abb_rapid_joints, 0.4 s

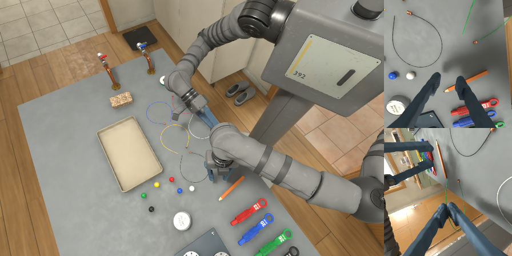R joints -29 35 18 132 -108 91 4, 296 -195 96, 18 88 -44, -22 -40 -89, 0. L joints 79 -4 -94 86 -142 113 -93, 441 -120 71, 7 10 -99, -55 84 4, 32. Camera 664 -120 815, -40 -22 -89, -52 86 3
T_ROB_R: MoveAbsJ [-28.6,35.4,18.0,131.6,-108.2,91.4,4.2], vmax, fine, tool0;
T_ROB_R: g_MoveTo 0.0;
T_ROB_L: MoveAbsJ [79.1,-3.5,-93.7,86.5,-141.5,112.5,-93.2], vmax, fine, tool0;
T_ROB_L: g_MoveTo 32.0;

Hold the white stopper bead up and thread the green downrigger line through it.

T_ROB_R: MoveAbsJ [-22.6,42.8,22.5,134.9,-101.2,95.3,-5.1], vmax, fine, tool0;
T_ROB_L: MoveAbsJ [80.8,-3.0,-94.2,85.7,-141.9,109.2,-97.3], vmax, fine, tool0;
T_ROB_L: g_MoveTo 32.6;
